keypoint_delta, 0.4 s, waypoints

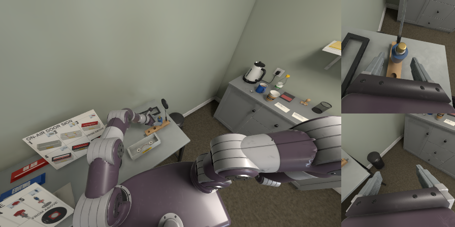R 390 610 242, 19 65 74, 98 -10 -16, 94. L -114 807 551, 58 71 39, 57 -1 -82, 72. Base. Camera 922, 0 79 61, 100 0 0

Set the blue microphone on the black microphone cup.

R500500500500500500500500500 L514516509500500501499499500 B500500500
